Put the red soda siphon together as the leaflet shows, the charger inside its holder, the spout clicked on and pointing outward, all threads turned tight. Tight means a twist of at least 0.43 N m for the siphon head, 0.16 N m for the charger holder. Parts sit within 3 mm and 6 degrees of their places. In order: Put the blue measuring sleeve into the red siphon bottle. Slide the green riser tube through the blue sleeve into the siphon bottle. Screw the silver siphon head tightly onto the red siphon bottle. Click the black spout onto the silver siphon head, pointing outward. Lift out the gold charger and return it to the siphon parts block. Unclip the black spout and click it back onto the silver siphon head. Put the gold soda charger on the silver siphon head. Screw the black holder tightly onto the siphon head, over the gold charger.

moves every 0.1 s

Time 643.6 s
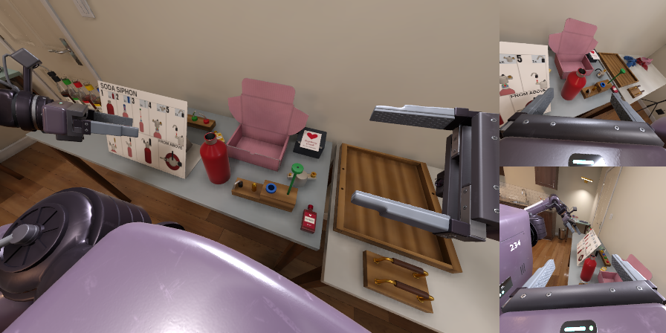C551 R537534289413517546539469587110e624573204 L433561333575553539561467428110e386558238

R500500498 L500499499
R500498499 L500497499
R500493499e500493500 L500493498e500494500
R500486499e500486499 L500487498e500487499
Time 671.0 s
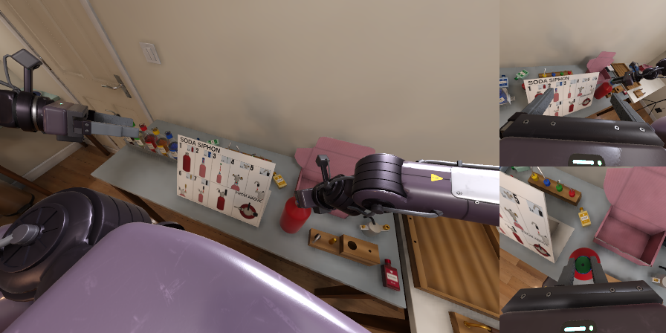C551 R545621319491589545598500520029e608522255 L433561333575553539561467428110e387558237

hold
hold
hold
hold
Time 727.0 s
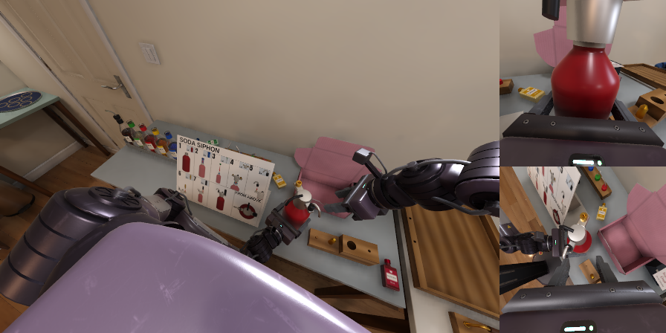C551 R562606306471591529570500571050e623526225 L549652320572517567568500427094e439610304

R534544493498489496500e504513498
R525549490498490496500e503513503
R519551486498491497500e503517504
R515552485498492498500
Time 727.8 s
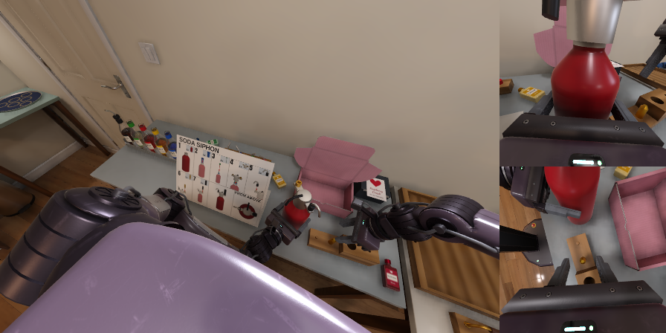C551 R579647296471594517551501586050e625542226 L548652320572517567568500427094e438610304

R502516496500499499500e501510502
R500507498e501509500
R499501499e500504501
hold
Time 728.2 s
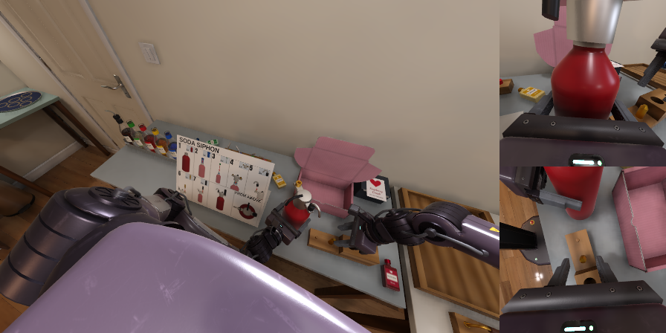C551 R580652296471594516550500586050e626545227 L549652320572517567568500427094e439610304

hold
R498511499500500500492
R498523499501499500500
R498527499
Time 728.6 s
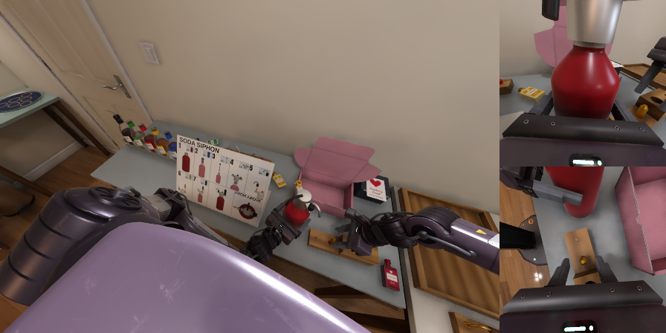C551 R579658295471594517550500587050e625548228 L549652320572517567568500427094e439610303

R499524499
R499519499
R499514499500500500493e498515503
R499508499e499513500
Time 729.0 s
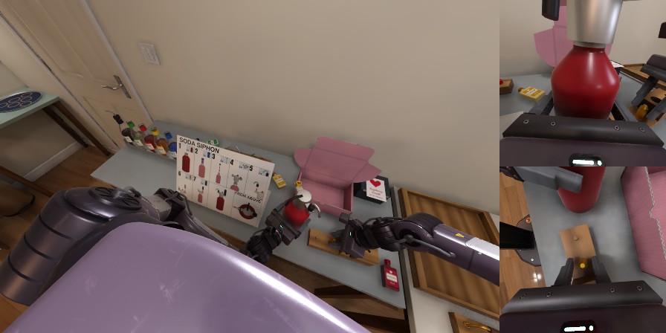C551 R579667295471594516550500587035e625554230 L549652320572517567568500427094e439611303

hold
hold
R499498499500500500492
R499499499
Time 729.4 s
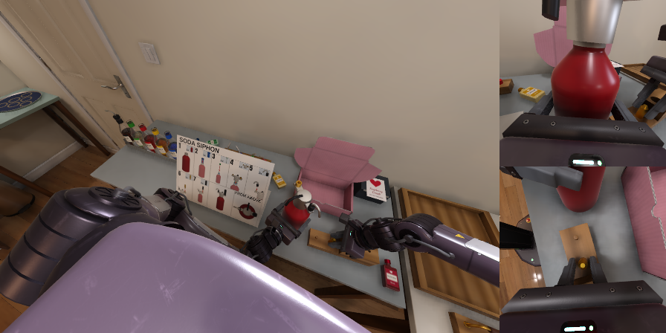C551 R579667295471594516550500587027e625555230 L549652320572517567568500427094e439610303

R499499499500500500492
hold
R499499500500500500492
hold
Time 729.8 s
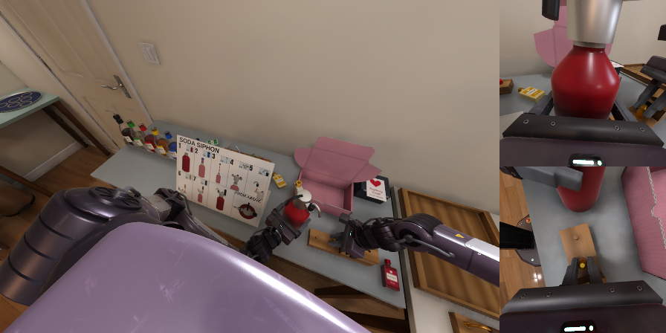C551 R579667295471594516550500587017e625555230 L549652320572517567568500427094e439610303

hold
hold
R499485499500500500493
R499470500500501500500
R497460505500503499500
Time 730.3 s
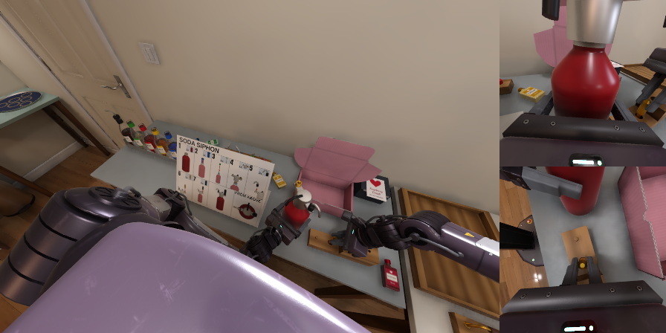C551 R579660296471594517550500587017e625552228 L549652320572517567568500427094e439610303

R495456511500506499500
R492451518499509499500
R490448523499511499500e497478511
R489446525499512499500e494476516
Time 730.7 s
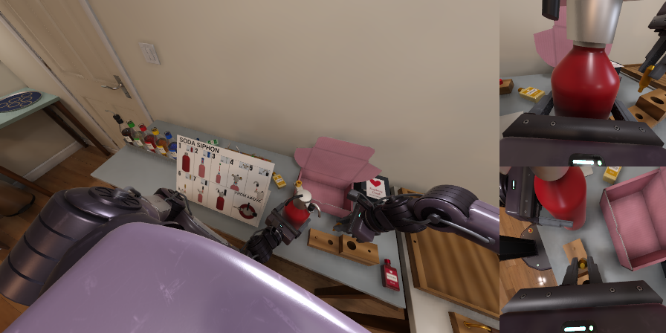C551 R577639303475595520561500579017e625544228 L549652320572517567568500427094e439610304

R487446525499511500500
R486447524500511500500
R485448524500511499500
R481448522500512499500
